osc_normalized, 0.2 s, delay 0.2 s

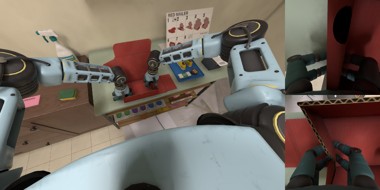R 464 -162 22, 0 0 -100, 4 100 0, 0, tips 18 -5 130, 19 8 131, -19 8 129, -19 -5 129. L 429 38 2, 0 3 -100, 5 -100 -3, 6, tips 19 12 106, 19 -10 105, -19 -12 105, -19 10 105. Base. Head -17 61. Camera 113 22 572, 46 -17 -87, -30 -95 3

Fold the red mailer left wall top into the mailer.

[0.000, 0.000, 0.000, 0.000, 0.000, 0.000, 1.00, 0.000, 0.000, 0.000, 0.000, 0.000, 0.000, 0.000, 0.000, 0.000, 0.000, 0.000, 0.000, 0.001, 0.000, 0.002, 0.000, 0.000, 0.000, 1.00, 0.000, 0.000, 0.000, 0.000, 0.000, 0.000, 0.000, 0.000, 0.000, 0.000, 0.000, 0.000, 0.000, 0.000, 0.000, 0.000, 0.000]
